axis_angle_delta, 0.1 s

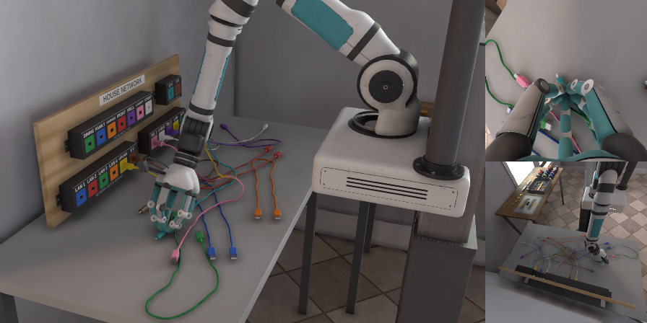R 518 148 22, 9 56 -82, -13 -81 -57, 10, tips 0 -12 145, 11 -4 145, 9 11 146, -9 10 145, -12 -4 145. Base. Camera -9 1155 707, 29 -86 -41, -94 -33 3

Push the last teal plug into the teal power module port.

position: 0.9 2.5 0.3; rotation: -0.04 -0.09 -1.00 2.7; gripper: 0.4; thumb: 0.0 0.0 0.0; index: -0.1 0.0 0.0; middle: -0.2 -0.1 -0.1; ring: 0.3 0.0 0.0; little: 0.1 0.0 0.0
base: 0.0 0.0 0.0
